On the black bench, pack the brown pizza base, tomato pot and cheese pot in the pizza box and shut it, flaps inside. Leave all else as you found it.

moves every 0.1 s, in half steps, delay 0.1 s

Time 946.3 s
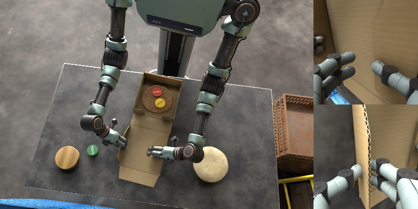C568 R466781310547586479585450483000t500488644i512503644m488504643e458726400 L503783301430571510567570475023t500517642i512477646m488477646e567725370

R513490499500498496500t500504499i500498499m500498499 Lt500513505
R518486499499496493500t500499500i500501500m500501500 Lt500515504
R522482499498496490500t500499499i500503500m500502500 Lt500516504
R522482499497498492500t500500498i500504500m500504500 Lt500517504
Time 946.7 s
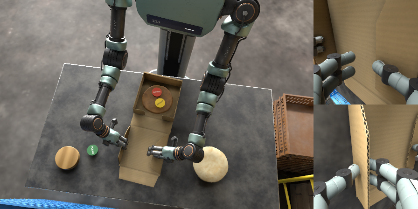C568 R467780310549585479584448484004t500482646i512503644m488504643e458726400 L503782301430571510567570475024t500518644i512477646m488477646e567725370

R520482498497498492500t500501498i500505500m500505500 Lt500518504
R521484496498496490500t500496499i500515502m500514502 L499512506t500519504
R524488495497496488500t500496499i500515502m500514503 Lt500520504
R528496495496498483500t500498499i500513502m500512503 Lt500521504
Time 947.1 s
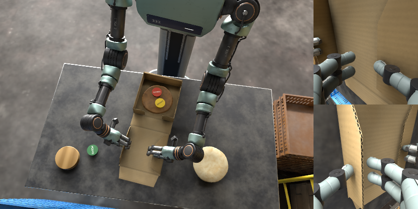C568 R470777310554582479581443486023t500473646i512513645m488513644e459726400 L503782301430571510567570475026t500520644i512477646m488477646e567725370

R531504494494498478500t500501499m500507502 Lt500521504
R532510492495498476500t500503499 Lt500522504
R532518492495498481500t500504499i500502500m500502500 Lt500523504
R532524492497498486500t500505500
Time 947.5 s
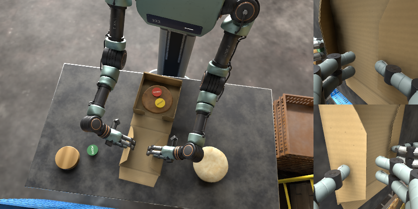C568 R474778309564574477574433489036t500468645i512522647m488522647e457725399 L503782301430571510567570475028t500522644i512477646m488477646e567725370

R529528493t500506500 Lt500523504
R520530498m500501500
R512522498t500500501
R506512501 Lt500524504
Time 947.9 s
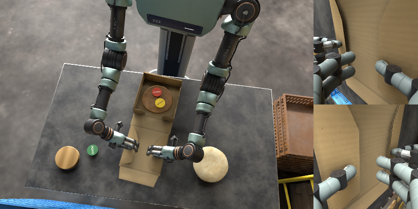C568 R478782308567571477571430490026t500479643i512523647m488523647e458724397 L503781301430570510567570475028t500522644i512477646m488477646e567725370

Rt500493503
Rt500491504
Rt500489504
Rt500488504 Lt500524504
Rt500487504
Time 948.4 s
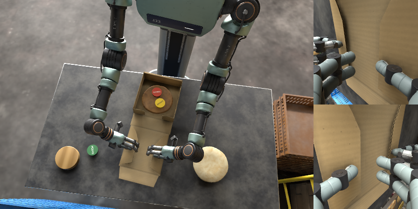C568 R478782308567571476571430490026t500480643i512523647m488523647e458724397 L503781301430570510567570475029t500523644i512477646m488477646e567725370

Rt500485504
Rt500484504 L505516504
R509512500t500483504 L511498505503498499500
R509516500t500482504 L520480504
Rt500481504 L535470500
